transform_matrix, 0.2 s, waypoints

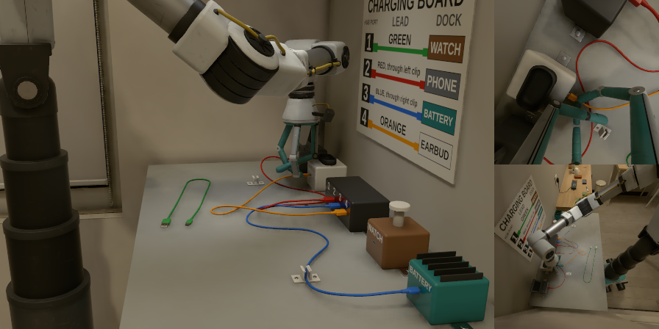R 562 -67 8, 0 -5 -100, -97 24 -1, 32, tips 0 53 155, 8 4 168, -4 2 169. Base. Camera -8 -1018 362, 40 88 -27, 91 -41 0
matrix: -0.242 -0.970 0.002 0.562 -0.969 0.241 -0.047 -0.067 0.045 -0.013 -0.999 0.008; gripper: 0.032; thumb: 0.000 0.053 0.155; index: 0.008 0.004 0.168; middle: -0.004 0.002 0.169
base: 0.000 0.000 0.000

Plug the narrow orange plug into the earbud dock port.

matrix: -0.247 -0.969 0.007 0.577 -0.968 0.246 -0.053 -0.073 0.050 -0.020 -0.999 0.013; gripper: 0.018; index: -0.001 -0.001 0.162; middle: 0.004 -0.002 0.165
base: 0.000 -0.001 -0.001
